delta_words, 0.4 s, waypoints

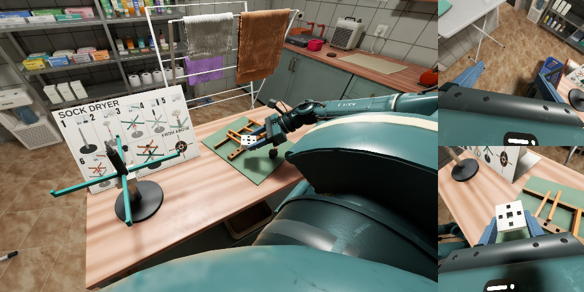R 118 439 486, -75 65 8, 10 -1 99, 53. L -560 227 -138, -62 63 46, 59 0 81, 110. Base. Head -43 44. Camera 554, 0 69 72, 100 0 0

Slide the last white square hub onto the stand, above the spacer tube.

R left 104 up 66 near 79 ccw 9 tipleft 1 close 9 L right 0 B500500500
